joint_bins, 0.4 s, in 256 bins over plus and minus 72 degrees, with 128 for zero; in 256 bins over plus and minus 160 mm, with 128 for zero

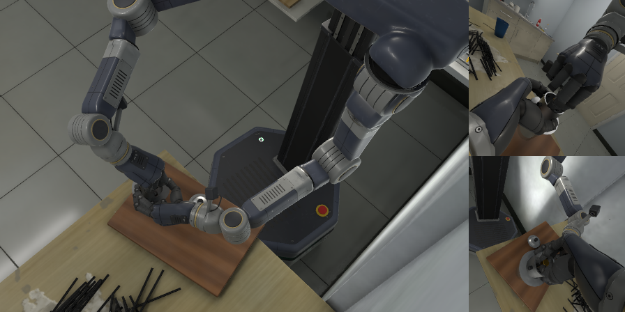R joints 12 73 -85 48 110 -85 -97, 507 -23 156, 0 -1 -100, -62 78 -1, 7, tips 15 36 124, 24 56 126, 7 60 125, -10 40 63, -21 39 56. L joints -1 11 -2 73 77 -56 -10, 507 -15 130, -12 -94 -31, -99 12 0, 50, tips 15 -14 124, 24 -79 126, 6 -80 125, -10 -43 56, -22 -42 51. Torso joints 624. Base. Camera 758 473 1363, -34 -31 -89, -79 60 9

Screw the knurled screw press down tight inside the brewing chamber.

157 126 115 174 104 179 215 0 128 127 128 128 128 128 128 128 128 128 128 126 128 128 126 128 128 128 128 128 128 129 94 128 128 128 128 128 128 128 128 128 128 128 128 128 128 128 127 128 128 128
